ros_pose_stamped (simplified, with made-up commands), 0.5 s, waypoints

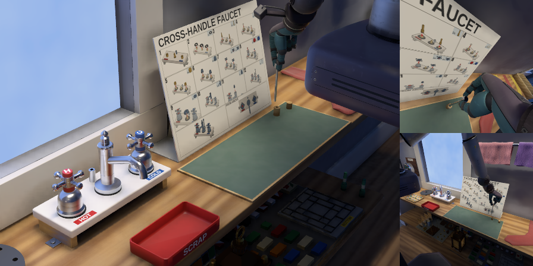R 562 -301 160, 0 0 -100, 86 -51 0, 2, tips 15 35 124, 16 60 125, 7 44 65, -10 41 57, -21 41 52. Base. Camera -370 872 734, 64 -61 -47, -69 -73 1
pose: {position: {x: 0.5617, y: -0.3012, z: 0.1598}, orientation: {x: 0.869, y: 0.495, z: 0.000, w: 0.000}}
gripper: {position: 0.0021}
thumb: {thumb_x: 0.0152, thumb_y: 0.0349, thumb_z: 0.1244}
index: {index_x: 0.0156, index_y: 0.0602, index_z: 0.1253}
middle: {middle_x: 0.0069, middle_y: 0.0438, middle_z: 0.0648}
ring: {ring_x: -0.0096, ring_y: 0.0409, ring_z: 0.0573}
little: {little_x: -0.0215, little_y: 0.0412, little_z: 0.0522}
base: {forward: 0.0000, left: 0.0000, turn_left: 0.000}

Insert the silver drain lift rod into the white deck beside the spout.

pose: {position: {x: 0.5613, y: -0.1820, z: 0.1910}, orientation: {x: 0.869, y: 0.495, z: 0.000, w: -0.001}}
gripper: {position: 0.0002}
thumb: {thumb_x: 0.0160, thumb_y: 0.0466, thumb_z: 0.1204}
index: {index_x: 0.0175, index_y: 0.0481, index_z: 0.1213}
middle: {middle_x: 0.0069, middle_y: 0.0448, middle_z: 0.0634}
ring: {ring_x: -0.0097, ring_y: 0.0411, ring_z: 0.0570}
little: {little_x: -0.0213, little_y: 0.0415, little_z: 0.0513}
base: {forward: 0.0000, left: 0.0006, turn_left: 0.000}
